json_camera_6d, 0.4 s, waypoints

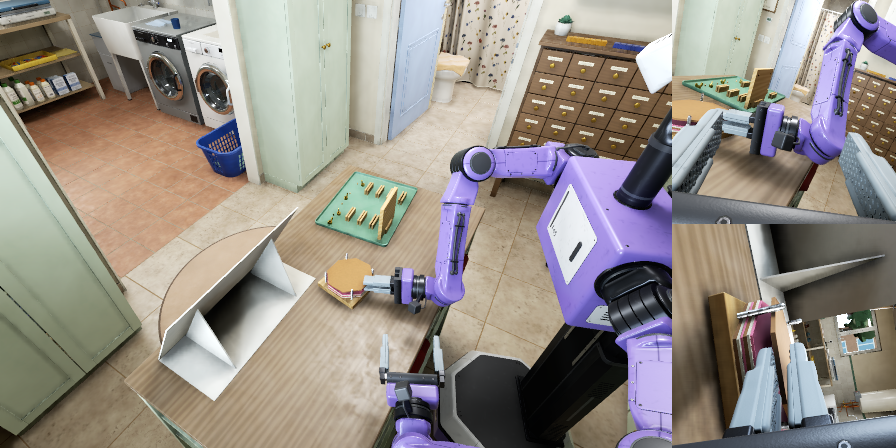R 91 165 1023, -97 -4 25, -12 -80 -59, 12. L 157 251 772, 11 -71 69, 98 -2 -18, 94. Base. Camera 868, -1 -74 -67
{"right": {"position": [0.091, 0.165, 1.023], "rotation": [-0.220, 0.601, -0.769, -0.116, -0.799, -0.591], "gripper": 0.012}, "left": {"position": [0.157, 0.251, 0.772], "rotation": [-0.143, -0.701, -0.699, 0.983, -0.019, -0.181], "gripper": 0.094}, "base": [0.000, 0.000, 0.000]}

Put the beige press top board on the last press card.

{"right": {"position": [0.121, 0.136, 1.011], "rotation": [-0.211, 0.570, -0.794, -0.217, -0.819, -0.531], "gripper": 0.022}, "left": {"position": [0.157, 0.251, 0.771], "rotation": [-0.142, -0.701, -0.699, 0.983, -0.019, -0.181], "gripper": 0.094}, "base": [0.000, 0.000, 0.000]}
